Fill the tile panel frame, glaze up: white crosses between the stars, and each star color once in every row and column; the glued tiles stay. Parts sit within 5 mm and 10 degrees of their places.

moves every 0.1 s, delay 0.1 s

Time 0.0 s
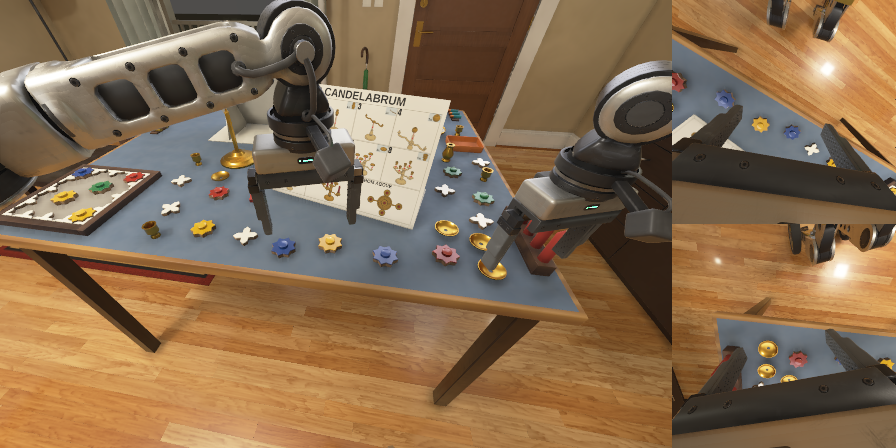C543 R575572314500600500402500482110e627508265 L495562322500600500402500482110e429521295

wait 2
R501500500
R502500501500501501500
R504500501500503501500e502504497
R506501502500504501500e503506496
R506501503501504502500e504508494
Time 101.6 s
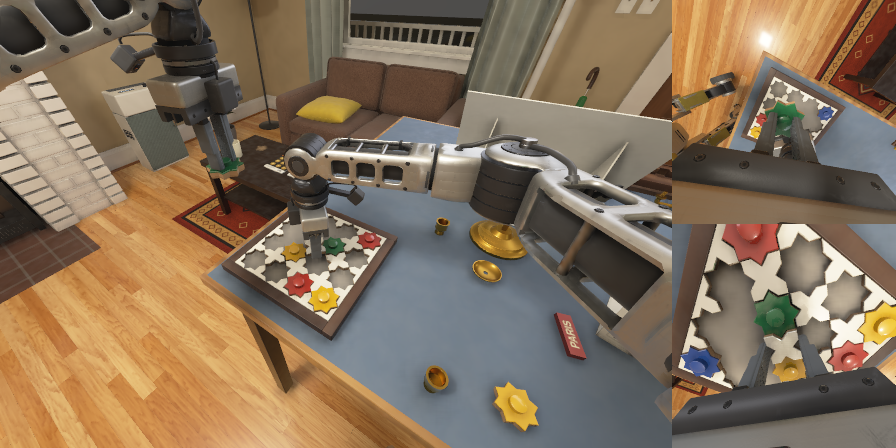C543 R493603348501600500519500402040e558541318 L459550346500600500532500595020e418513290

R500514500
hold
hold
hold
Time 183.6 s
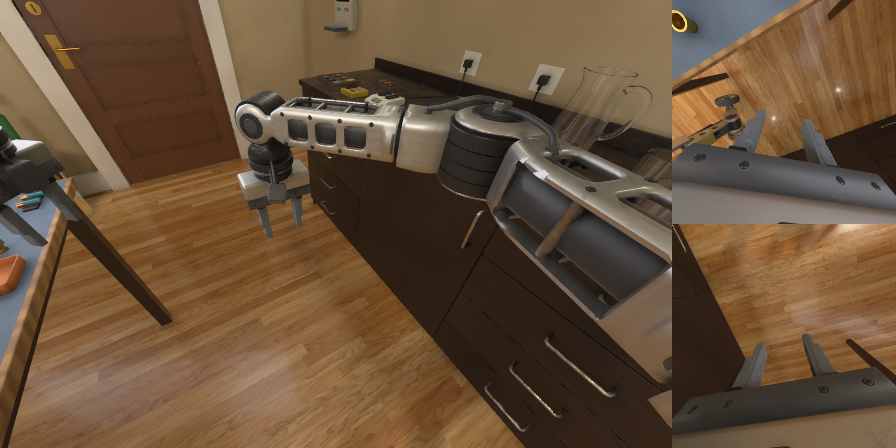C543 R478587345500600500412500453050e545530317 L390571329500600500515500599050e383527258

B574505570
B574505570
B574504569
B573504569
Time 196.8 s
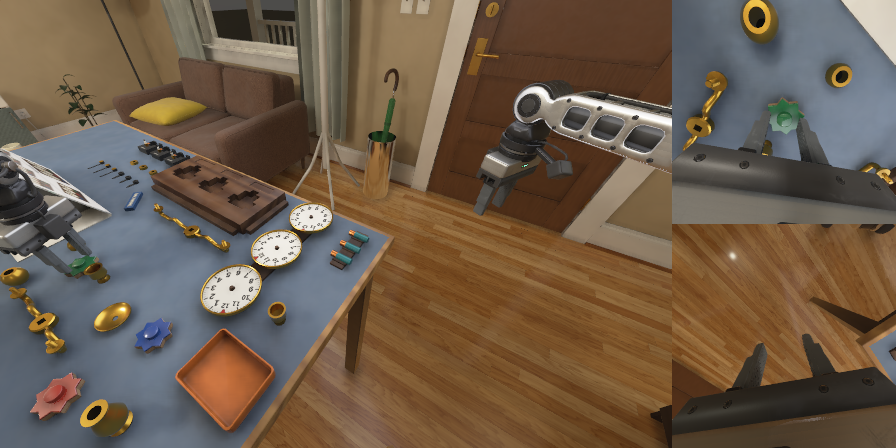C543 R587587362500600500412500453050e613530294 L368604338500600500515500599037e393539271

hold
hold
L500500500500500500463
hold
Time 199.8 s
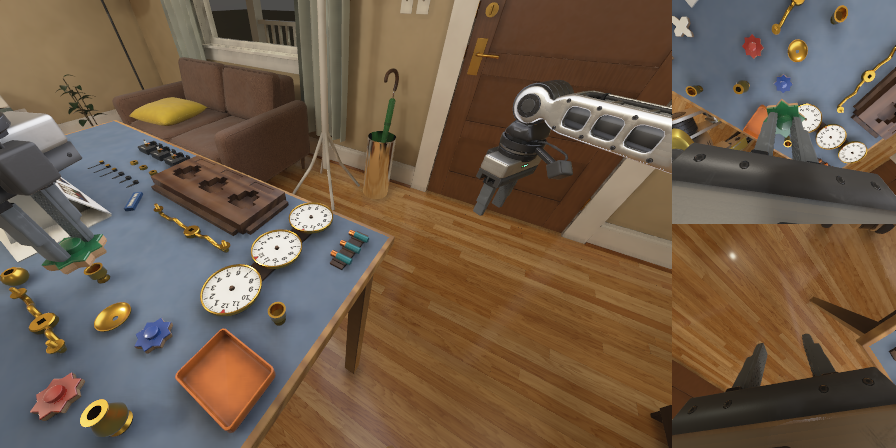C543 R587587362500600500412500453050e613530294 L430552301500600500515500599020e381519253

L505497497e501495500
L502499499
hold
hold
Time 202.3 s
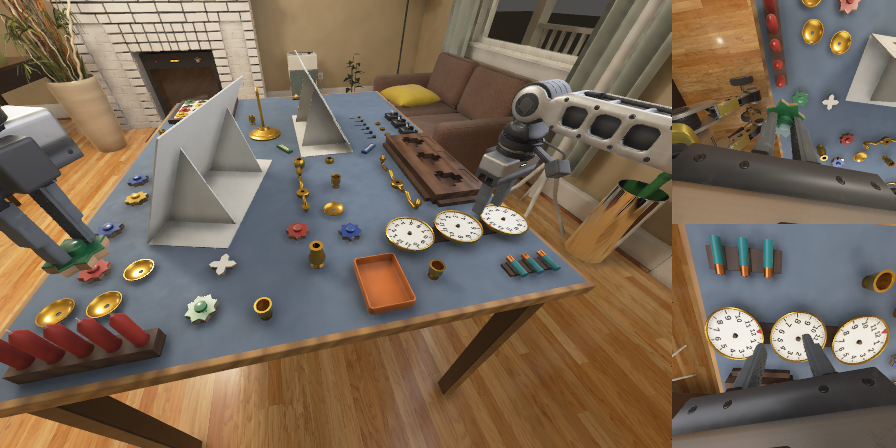C543 R587586362500600500412500453050e615530293 L433550299500600500515500599020e383517258

B479499575
B480499571
B481499566
B482499561
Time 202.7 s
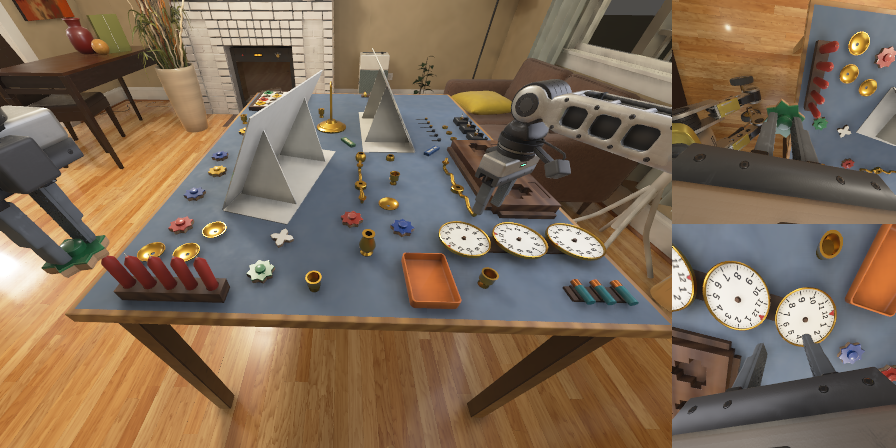C543 R587586362500600500412500453050e613530295 L433550299500600500515500599020e382517253

R501500500 B484499556
B486499551
B488499544
B489500537
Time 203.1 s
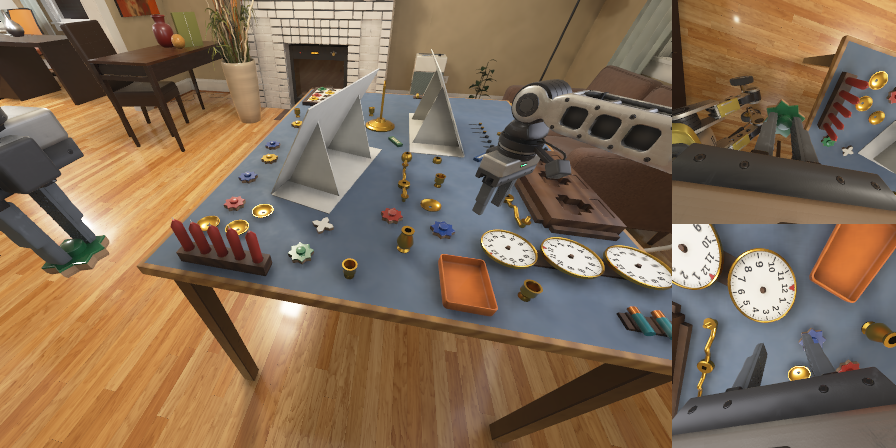C543 R587586362500600500412500453050e614530294 L433550299500600500515500599020e382517256

L501499501 B491500529
R501500499 B494500522
B497500514
L501500501 B498500507
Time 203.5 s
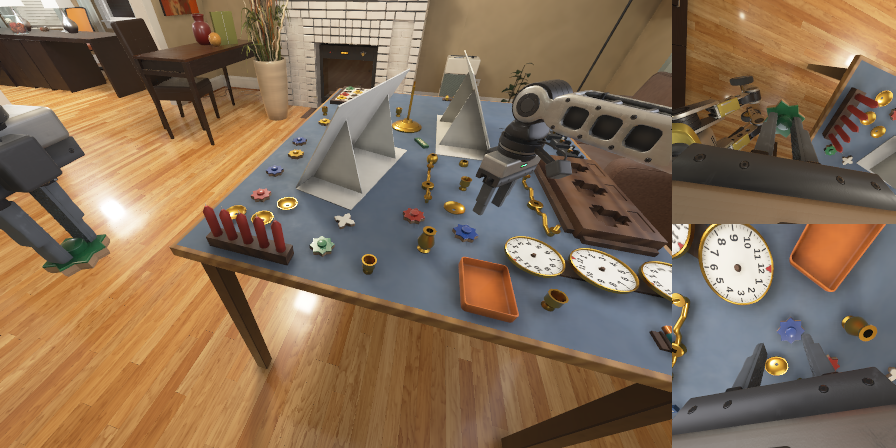C543 R587586362500600500412500453050e613530294 L433550299500600500515500599020e382517254

hold
hold
hold
R500500500
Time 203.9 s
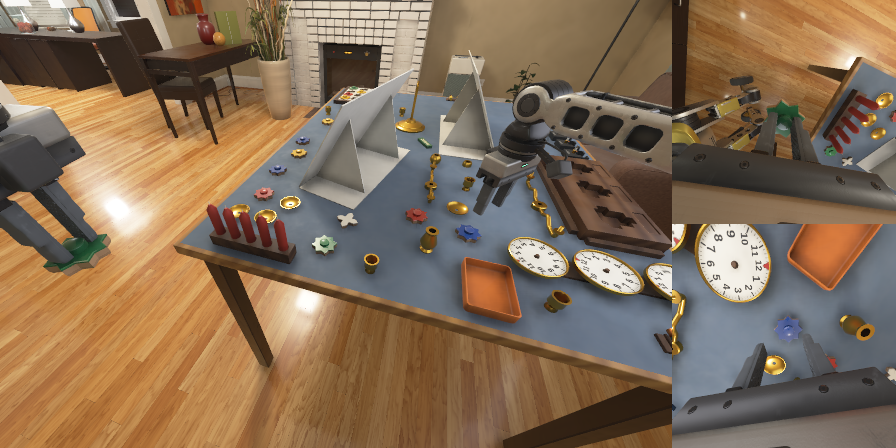C543 R587587362500600500412500453050e613530294 L433550299500600500515500599020e382517253

hold
hold
R497506502500500500487
R495513505
R494521505
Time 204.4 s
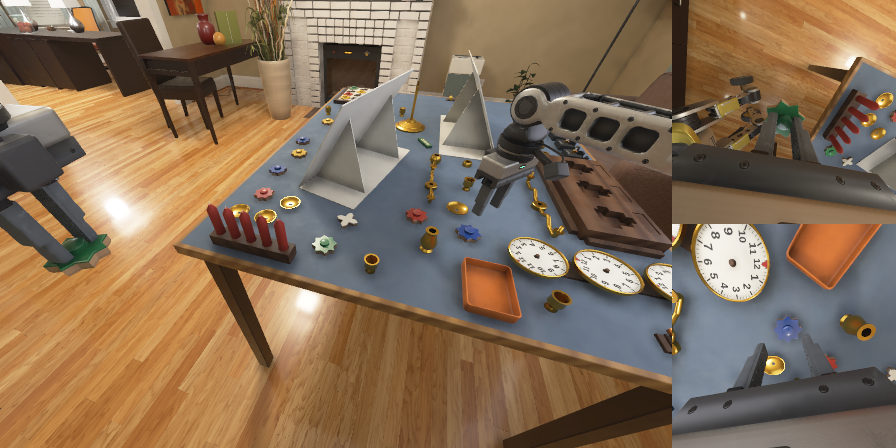C543 R586588363500600500412500453037e613530295 L433550299500600500515500599020e382517253

R496524504
R498521502
R499514501
R500507500
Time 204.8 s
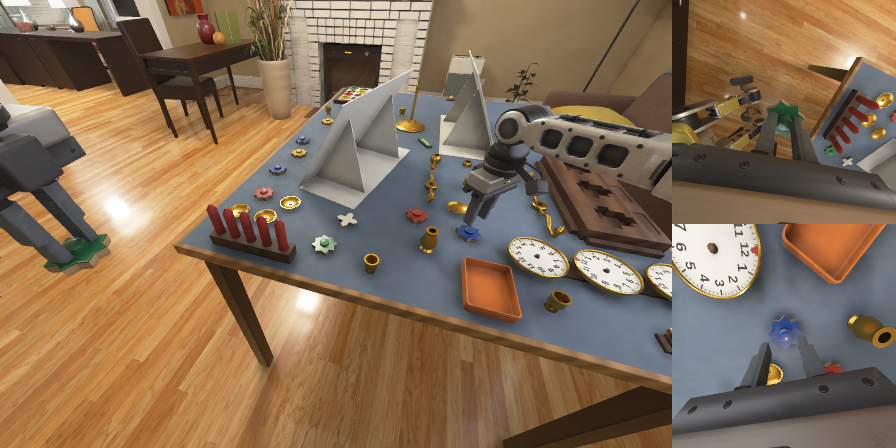C543 R585597364500600500412499453037e611534297 L433550299500600500515500599020e382517253

hold
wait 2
R500503499
R499507499
R499511499
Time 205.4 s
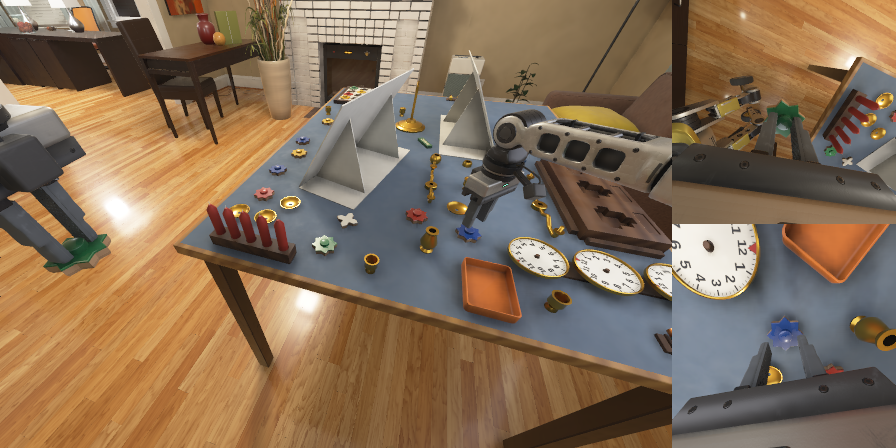C543 R585599364500600500412500453037e611535297 L433550299500600500515500599020e382517253

R499512499
R499511499
R500509500
R500506500
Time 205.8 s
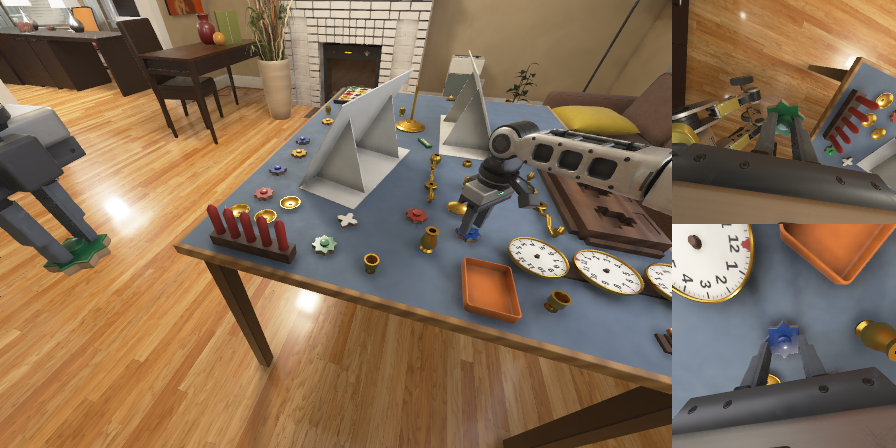C543 R584604363500600500412500453037e610537297 L433550299500600500515500599020e382517253

hold
hold
R500500500500500500463
hold
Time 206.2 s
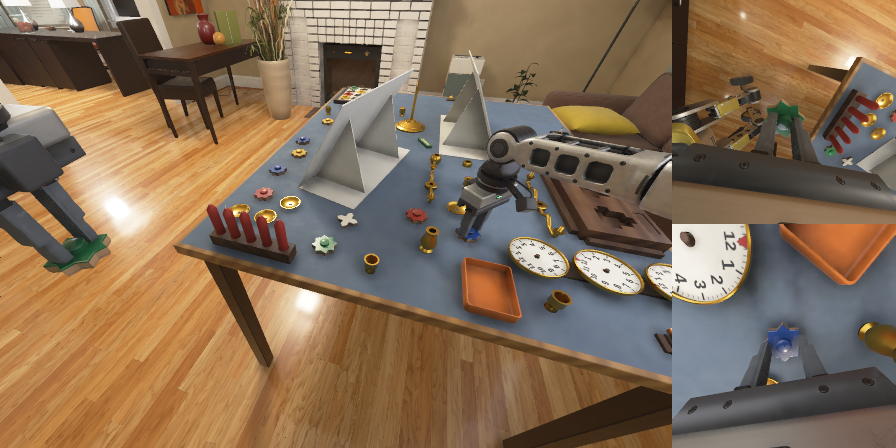C543 R584605363500600500412500453037e610537297 L433550299500600500515500599020e382517253

hold
hold
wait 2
R500493500
R499483500
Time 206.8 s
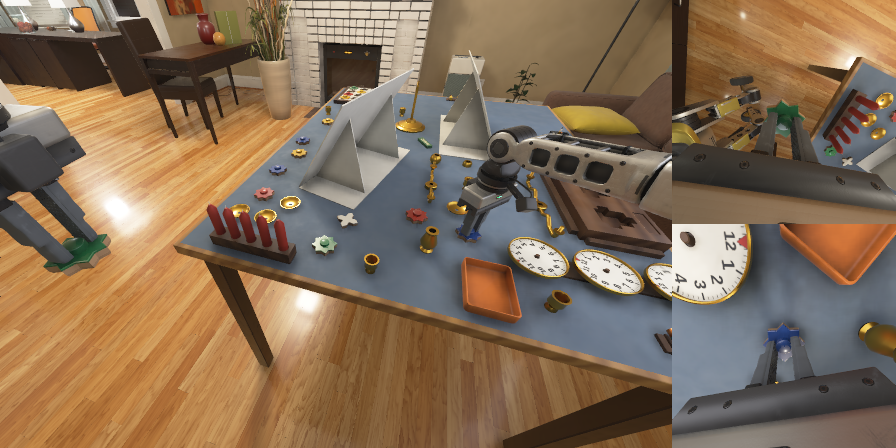C543 R584605363500600500412500453020e610537297 L433550299500600500515500599020e382517253

R496470499500501500500
R490461499e501485500
R480457497500502500500e498482504
R470459495500502500500
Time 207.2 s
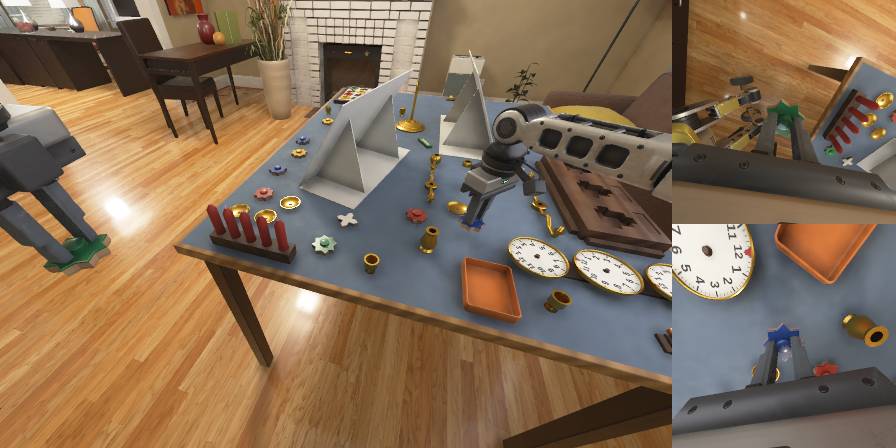C543 R582594363500600500411500453020e611533297 L433550299500600500515500599020e382517253

R462465494500502500500
R456470494500502500500
R454473494500502500500
R454474493499502500500
